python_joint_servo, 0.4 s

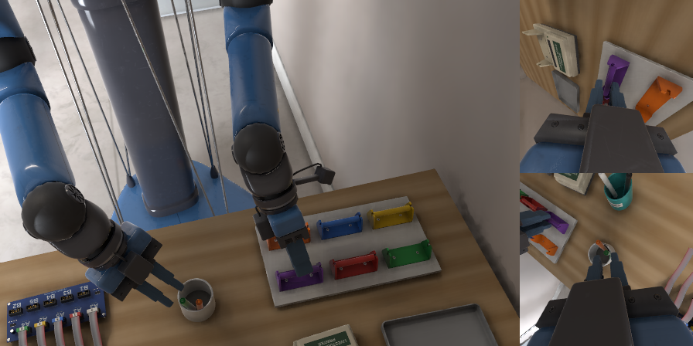R joints -6 0 95 25 -74 -28, 505 -81 99, 31 44 -84, 55 -80 -22, 18. L joints -18 -2 89 -19 -61 -73, 522 138 54, 52 13 -85, -86 13 -50, 16. Torso joints 832. Camera 849 -59 833, -55 21 -81, 37 93 -1
right.servo_j([-0.101, 0.001, 1.665, 0.440, -1.294, -0.480])
right.gripper.move(0.018)
left.servo_j([-0.313, -0.026, 1.559, -0.325, -1.066, -1.266])
left.gripper.move(0.016)
torso.move(0.832)

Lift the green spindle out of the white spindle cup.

right.servo_j([-0.133, 0.032, 1.558, 0.440, -1.210, -0.484])
left.servo_j([-0.244, -0.073, 1.724, -0.129, -1.152, -1.297])
left.gripper.move(0.026)
